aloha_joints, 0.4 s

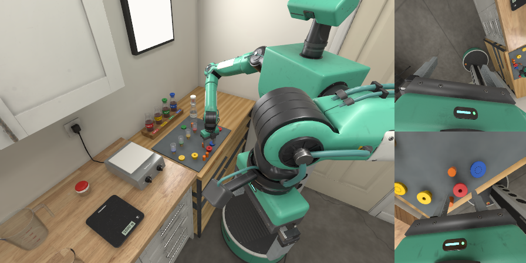R joints 37 60 -85 122 -136 71 -33, 344 -267 74, 0 0 -100, -98 -22 0, 56. L joints -24 127 29 95 123 -87 21, 541 450 589, 0 0 -100, 0 -100 0, 110. Torso joints 886. Base. Camera 689 583 932, -23 -74 -64, -95 30 -1
[-0.413, 2.211, 0.500, 1.655, 2.148, -1.523, 0.361, 1.00, 0.653, 1.045, -1.481, 2.137, -2.369, 1.245, -0.584, 0.50, 0.886, 0.000, 0.000, 0.000]

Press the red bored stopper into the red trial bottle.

[-0.413, 2.210, 0.499, 1.655, 2.148, -1.523, 0.361, 1.00, 0.615, 1.014, -1.497, 2.062, -2.408, 1.191, -0.594, 0.50, 0.886, 0.000, 0.000, 0.000]
